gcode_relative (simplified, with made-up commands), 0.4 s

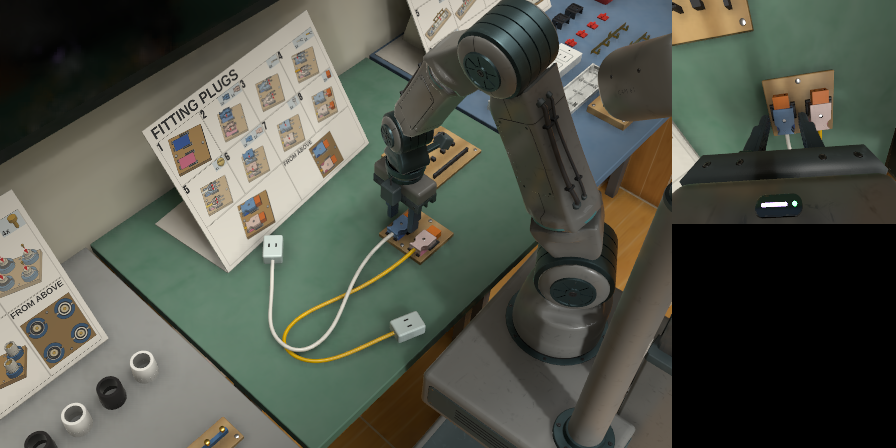R 394 -17 799, 0 -1 -100, -99 11 0, 41. Base. Camera -182 783 1932, 44 -48 -76, -75 -66 -2

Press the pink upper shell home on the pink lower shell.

G91 G1 X-0.1 Y-0.1 Z6.2
